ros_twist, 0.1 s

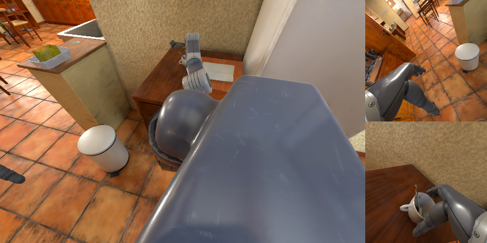R 253 -950 53, 7 -27 -96, 20 -94 28, 96, tips 15 -12 123, 21 105 125, 4 106 126, -12 107 122, -28 104 102. L 457 -74 186, 0 0 -100, -100 0 0, 96, tips 15 12 123, 21 -106 124, 4 -106 125, -13 -107 122, -28 -104 102. Camera 53 -78 471, 17 -62 -76, -96 -27 0

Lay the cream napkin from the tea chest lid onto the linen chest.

right_twist: {linear: {x: 0.000, y: 0.010, z: 0.182}, angular: {x: 0.00, y: 0.00, z: 0.00}}
right_gripper: {position: 0.096}
right_thumb: {thumb_x: 0.000, thumb_y: 0.000, thumb_z: 0.000}
right_index: {index_x: 0.000, index_y: 0.000, index_z: 0.000}
right_middle: {middle_x: 0.000, middle_y: 0.000, middle_z: 0.000}
right_ring: {ring_x: 0.000, ring_y: 0.000, ring_z: 0.000}
right_little: {little_x: 0.000, little_y: 0.000, little_z: 0.000}
left_twist: {linear: {x: 0.000, y: 0.000, z: 0.000}, angular: {x: 0.00, y: 0.00, z: 0.00}}
left_gripper: {position: 0.096}
left_thumb: {thumb_x: 0.000, thumb_y: 0.000, thumb_z: 0.000}
left_index: {index_x: 0.000, index_y: 0.000, index_z: 0.000}
left_middle: {middle_x: 0.000, middle_y: 0.000, middle_z: 0.000}
left_ring: {ring_x: 0.000, ring_y: 0.000, ring_z: 0.000}
left_little: {little_x: 0.000, little_y: 0.000, little_z: 0.000}
